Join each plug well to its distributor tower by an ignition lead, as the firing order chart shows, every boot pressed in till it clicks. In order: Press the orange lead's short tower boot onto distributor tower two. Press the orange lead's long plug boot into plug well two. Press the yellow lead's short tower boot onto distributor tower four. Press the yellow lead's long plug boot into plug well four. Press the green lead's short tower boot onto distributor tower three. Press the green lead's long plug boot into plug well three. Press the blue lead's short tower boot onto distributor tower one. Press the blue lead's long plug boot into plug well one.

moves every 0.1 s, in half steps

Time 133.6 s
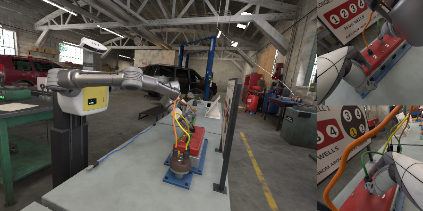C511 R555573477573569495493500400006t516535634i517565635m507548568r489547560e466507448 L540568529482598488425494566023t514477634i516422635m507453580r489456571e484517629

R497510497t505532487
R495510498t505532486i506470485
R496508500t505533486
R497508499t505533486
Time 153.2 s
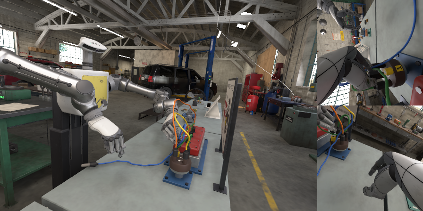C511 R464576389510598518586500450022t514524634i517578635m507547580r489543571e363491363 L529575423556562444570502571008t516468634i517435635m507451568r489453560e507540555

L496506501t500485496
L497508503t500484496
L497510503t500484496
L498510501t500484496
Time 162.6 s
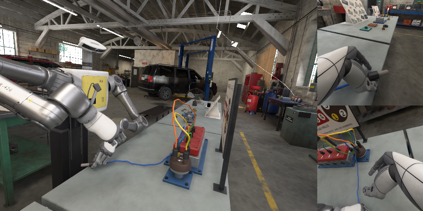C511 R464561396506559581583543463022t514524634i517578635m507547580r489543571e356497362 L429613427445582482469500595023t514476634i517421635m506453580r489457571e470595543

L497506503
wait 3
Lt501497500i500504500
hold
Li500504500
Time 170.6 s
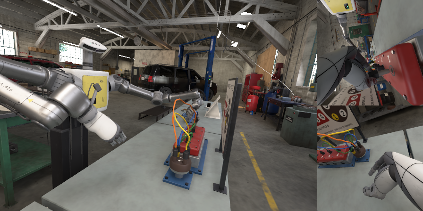C511 R464561396506559581583543463022t514524634i517578635m507547580r489543571e356497362 L573572522528545415593510536007t516467634i517435636m507452567r489453560e500549592

L498508501496500501500t505470488i506529486
L496508501t506467486i506532484
L496510501t505467486
L497510503t505467486
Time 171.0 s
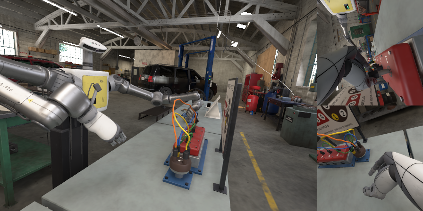C511 R464561396506559581583543463022t514524634i517578635m507547580r489543571e356497362 L573574522528544415593511536007t516467634i517435635m507452567r489453560e500550591

L497510503t505467486
L499516503t505467486e503494492
L498520501t505467486
L499524503t505467486
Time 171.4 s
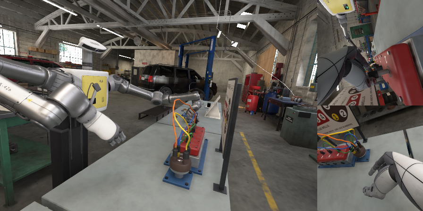C511 R464561396506559581583542463022t514524634i517578635m507547580r489543571e356497362 L573574522528543414593511536007t516467634i517435635m507452567r489453560e500550591

L498528501t504467486
L500532500t504467486
L500536500t504467486
L501502502501500502500t504467486
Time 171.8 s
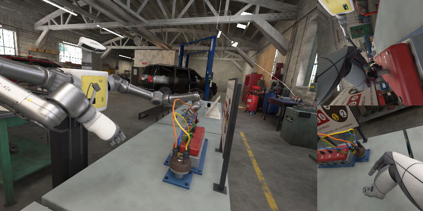C511 R463561396506559581583542463022t514524634i517578635m507547580r489543571e356497362 L573575522528543414593511536007t516466634i517435635m507452567r489453560e501550590

Lt504468486
L501494502t504467486
Lt504467486
Lt504467486
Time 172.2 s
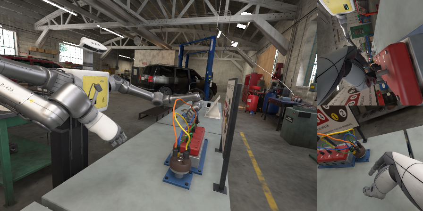C511 R465561396505559581583543463022t514524634i517578635m507547580r489543571e356497362 L574575522528543414593511536007t516467634i517435635m507452567r489453560e500550591

Lt504467486
Lt504467486
Lt504467486
Lt504467486
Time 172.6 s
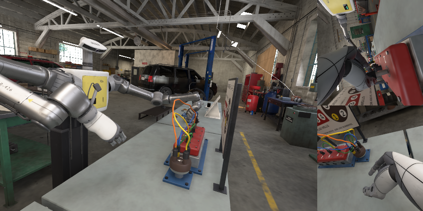C511 R464561396506559581583543463022t514524634i517578635m507547580r489543571e356497362 L573575522528543414593511536007t516467634i517435635m507452567r489453560e500550591

Lt504467486
Lt504467486
Lt504467486
Lt504467486
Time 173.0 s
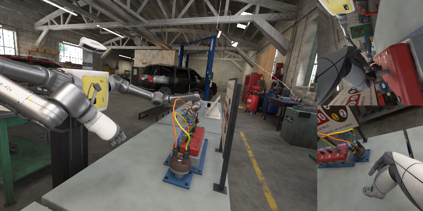C511 R464561396506559581583542463022t514524634i517578635m507547580r489543571e356497362 L573575522528543414593511536007t516467634i517435635m507452567r489453560e500550591

Lt504467486
Lt504467486
Lt504467486
Lt504467486
Lt504467486
Lt504467486
Lt504467486
Lt504467486
Lt504467486
Lt504467486
Lt504467486
Lt504467486
L496498501501500502500t504467486
L496490501503498501500t504467486
L496480501t504470488i506530486
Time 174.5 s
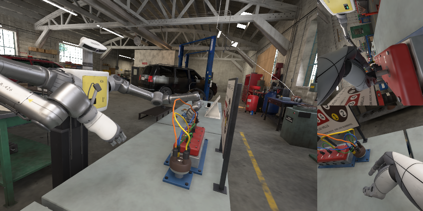C511 R464561396506559581583543463022t514524634i517578635m507547580r489543571e356497362 L573575522528544415593511536007t516467634i517435635m507452567r489453560e500550592

L496482501500500500500t503474490i505527488
Lt504470488i506530486
Lt504467486i506532484
Lt504467486
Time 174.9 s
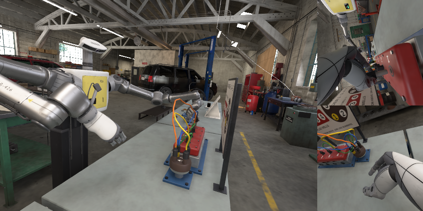C511 R464561396506559581583543463022t514524634i517578635m507547580r489543571e356497362 L573573522528544415593511536007t516467634i517435635m507452567r489453560e500549592

Lt504467486
Lt504467486
Lt504467486
Lt504467486
Lt504470488i506530486
Lt504469487i506531485
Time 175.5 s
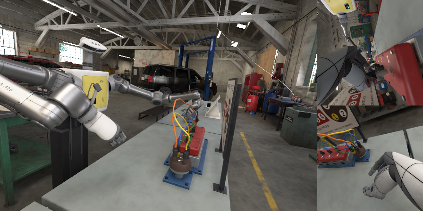C511 R464561396506559581583543463022t514524634i517578635m507547580r489543571e356497362 L573573522528544415593511536007t516467634i517435635m507452567r489453560e500549592

Lt504467486i506532484
Lt504467486
Lt504467486
Lt503471489i504529487
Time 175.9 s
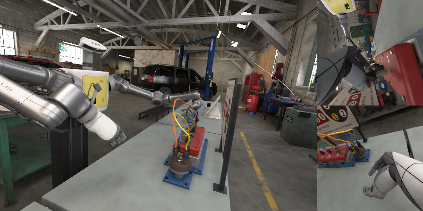C511 R464561396506559581583543463022t514524634i517578635m507547580r489543571e356497362 L573573522528544415593511536007t516467634i518435636m507452567r489453560e500549592

Lt503474491i503526489
Lt503477492i503523490r500500499
Lt503479493i500521491
Lt503485496i497516494
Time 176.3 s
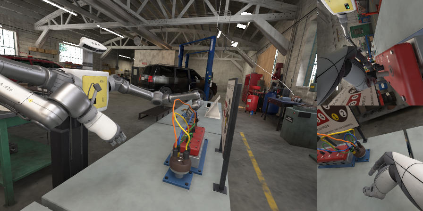C511 R464561396506559581583543463022t514524634i517578635m507547580r489543571e356497362 L573573522528544415593511536007t516467634i521435636m507452567r489453560e500549592

Li498516494
Lt504483495
Lr500500501
Lt504480494i503518494
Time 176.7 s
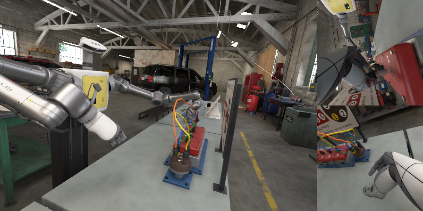C511 R464561396506559581583543463022t514524634i517578635m507547580r489543571e356497362 L573573522528544415593511536008t516468634i517435635m507452567r489453560e500549592

Lt505476492i504521492
Lt505473491i505525490
L497498503t505470488i505529487
L497500503496500495500t506467486i506532484
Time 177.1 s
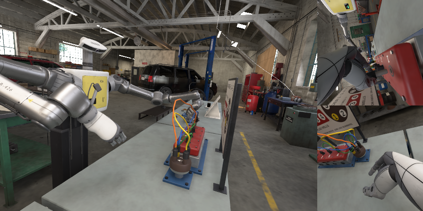C511 R464561396506559581583543463022t514524634i517578635m507547580r489543571e356497362 L573573522528544415593511536007t516467634i517435636m507452567r489453560e500549592

L496502506493500492500t506467486
L494504507490500491500t506467486
L496504506490500491500t506467486
L495506504493500492500
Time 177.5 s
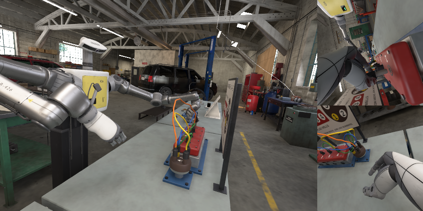C511 R464561396506559581583543463022t514524634i517578635m507547580r489543571e356497362 L573573523530537412593507535007t516466634i517435635m507452567r489453560e498552594

L494508502495500493500
L496504501
hold
Lt505468486i506532485
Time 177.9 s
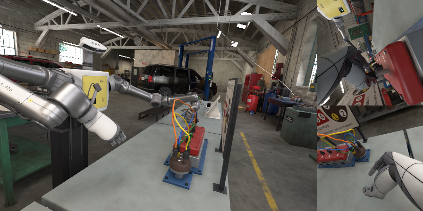C511 R464561396506559581583543463022t514524634i517578635m507547580r489543571e356497362 L573575523531535412593505535007t516466634i517435635m507452567r489453560e498554595

Lt505469487i506530486
Lt506467486i506532484
Lt506467486
Lt506467486
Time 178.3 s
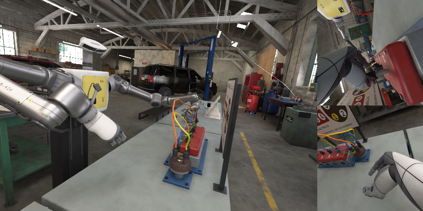C511 R464561396506559581583543463022t514524634i517578635m507547580r489543571e356497362 L573575523531535412593505535007t516466634i517435636m507452567r489453560e498554595

L497502503t506467486
L497504503
L498504501
L498504501t505470488i505530486
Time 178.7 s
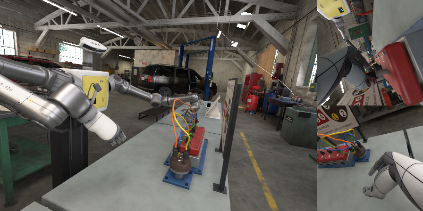C511 R464561396506559581583543463022t514524634i517578635m507547580r489543571e356497362 L573576523531535412593505535007t516466634i517435636m507452567r489453560e498554594

L496504501t506467486i506532484
L496506501t506467486
Lt506467486
Lt506467486
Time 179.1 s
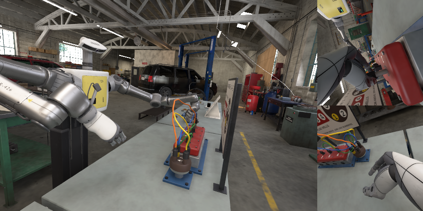C511 R464561396506559581583542463022t514524634i517578635m507547580r489543571e356497362 L573576523532534412593505535007t516466634i517435635m507452567r489453560e498554594

L497504503
L497500503
hold
hold
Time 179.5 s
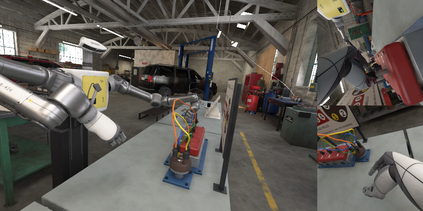C511 R464561396506559581583543463022t514524634i517578635m507547580r489543571e356497362 L573576523532535412593505535007t516466634i517435635m507452567r489453560e498554594

L498498501
L498500501
L496498500
L496496500
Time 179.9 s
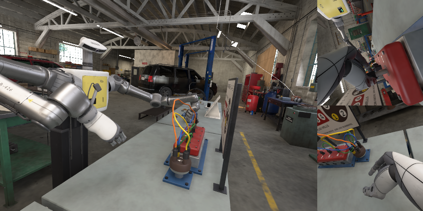C511 R464561396506559581583543463022t514524634i517578635m507547580r489543571e356497362 L573576523531535412593505535007t516466634i517435635m507452567r489453560e498554594

L496500500
L496502501
L496502501
L499502503t506470488i506529487
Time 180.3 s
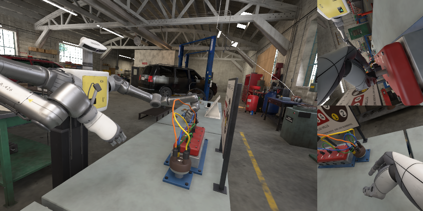C511 R464561396506559581583543463022t514524634i517578635m507547580r489543571e356497362 L572576523531535412593505535007t516466634i517435635m507452567r489453560e497555594

L499504503t505473490i505526489
L498506501t505475491i504525490r500500499
L496506501t504483495i503517494
L497506503498500501500t504485496i502516495
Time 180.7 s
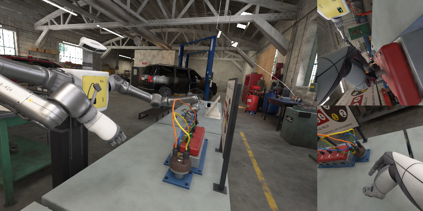C511 R464561396506559581583543463022t514524634i517578635m507547580r489543571e356497362 L573578522531535412593505535007t516467634i517434636m507452567r489453560e498555593

L497508503t504483495i503517494
L499510503t504484495i502516495
L499512503t504484495
L496512501498500501500t504481494i503519493r500500501
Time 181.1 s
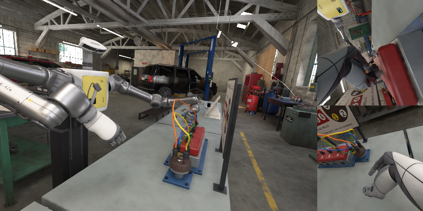C511 R464561396506559581583542463022t514524634i517578635m507547580r489543571e356497362 L573580523531534411593506535008t516467634i517434636m507452567r489453559e498556592

L496512501t505478493i504523491
L498514501498500501500t505475491i505526489
L498514501498500501500t506472489i506529487
L496514501498500501500t506469487i506531485
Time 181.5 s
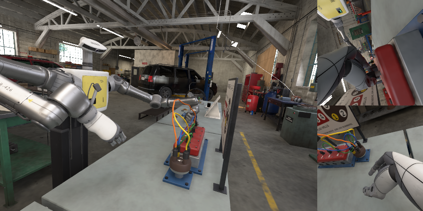C511 R464561396506559581583543463022t514524634i517578635m507547580r489543571e356497362 L573581523531532411593506535007t516466634i517434636m507452567r489453560e498557592

L496516501498500501500t506467486i507533484
L498518501t506467486
L498520501498500501500t506467486
L498520501
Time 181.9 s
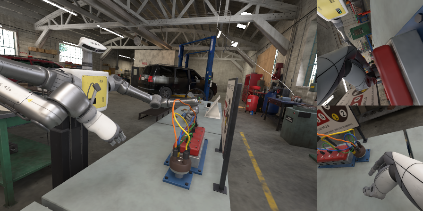C511 R464561396506559581583542463022t514524634i517578635m507547580r489543571e356497362 L573582523532530410593507535007t516466634i517435636m507452567r489453560e498557591

L498520501498500501500
L496518501
L496518501
L498516501498500501500
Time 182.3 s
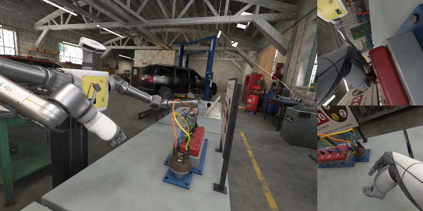C511 R464561396506559581583542463022t514524634i517578635m507547580r489543571e356497362 L573584523532529410593507535007t516466634i517435636m507452567r489453560e498558590

L496516501
L496518501
L496518501
L496520501499500503500
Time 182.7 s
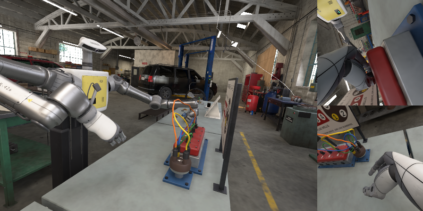C511 R464561396506559581583542463022t514524634i517578635m507547580r489543571e356497362 L573585523532527409593507535007t516466634i517435636m507452567r489453560e498558589

L496522501498500501500t504468486
L498524501t504468486
L498524501501500502500t504468486
L496526501499498503500t504468487
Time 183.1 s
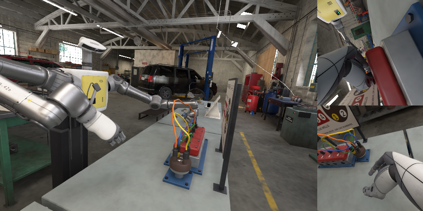C511 R464561396506559581583542463022t514524634i517578635m507547580r489543571e356497362 L573585523532525409594507535007t516466634i517435635m507452567r489453560e498558588

L499526503t504468487
L499526503501500502500t504467487
L499526503501500502500t504468487
L503502501500500500500t504468487
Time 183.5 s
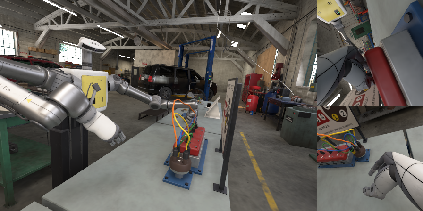C511 R464561396506559581583542463022t514524634i517578635m507547580r489543571e356497362 L573586523533523408593507535007t516466634i517435636m507452567r489453560e498559588

Lt504468487
L501504502t504468487
Lt503469487
Lt503469487
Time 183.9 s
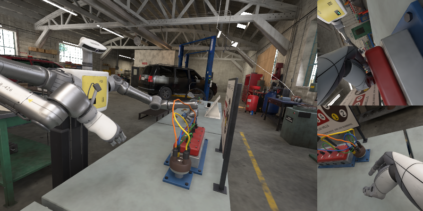C511 R464561396506559581583542463022t514524634i517578635m507547580r489543571e356497362 L573585523532523408593507535006t516466634i517434636m507452567r489453560e497559589

L498498501500500500500t503469487
Lt503469487
Lt503469487
Lt503469487
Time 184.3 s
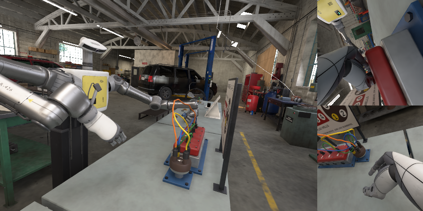C511 R464561396506559581583543463022t514524634i517578635m507547580r489543571e356497362 L573585523532523408594507535006t516466634i517434636m507452567r489453560e497559589

L496498501t503469487
Lt503469487
Lt503468487
Lt503469487
Lt503469487
L498500501t501482494i503520493
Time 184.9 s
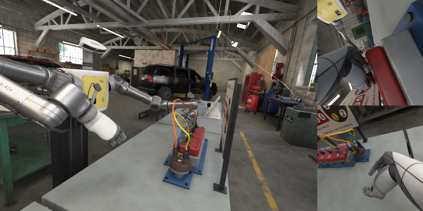C511 R464561396506559581583543463022t514524634i517578635m507547580r489543571e356497362 L573585523532523408594507535007t516466634i517434636m507452567r489453560e497559589

L501502502t500498500i500502500
L501504502t500501500i500499500
L500504500
Lt500501499i500501499
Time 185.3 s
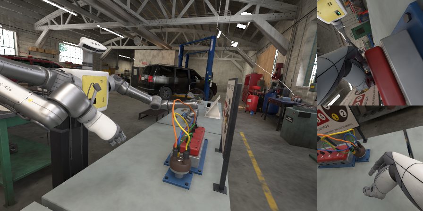C511 R464561396506559581583542463022t514524634i517578635m507547580r489543571e356497362 L573586523532523408594507535010t516467634i516431636m507452567r489453560e498559588

Lt500501500i500501500
Lt499505500i500498499
Lt498509500i500493499m500501505r500502505
Lt498512501i500490499m500501504
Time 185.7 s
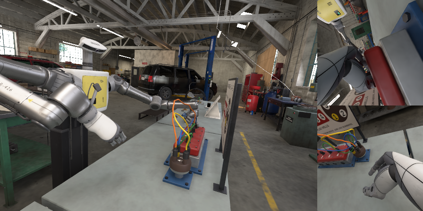C511 R464561396506559581583543463022t514524634i517578635m507547580r489543571e356497362 L573586523532523408593507535018t515473633i516426635m507452570r489455563e498559588

Lt498511501i500494500m500501508r500501506
Lm500500507r500501506
Lm500500507r500501505
Lt500501500i500501500m500500502
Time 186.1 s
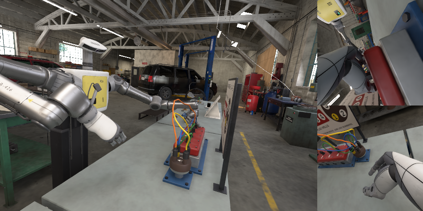C511 R464561396506559581583543463022t514524634i517578635m507547580r489543571e356497362 L573586523532523408594507535028t513482634i516422635m507453578r489456570e498559588

Lt500499499m500500502
Lm500500502
Lt500498500r500500501
L495496509t500497500
L488492520
L483486537t501497500
